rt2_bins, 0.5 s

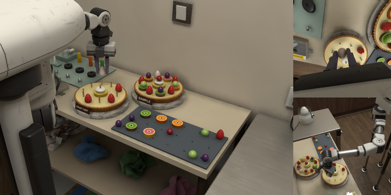R 804 255 119, -1 -1 -100, 49 -87 0, 27. Base. Camera -147 -550 729, 73 45 -51, 54 -84 3

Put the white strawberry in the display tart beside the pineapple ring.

0 129 134 121 128 128 128 222 128 128 128
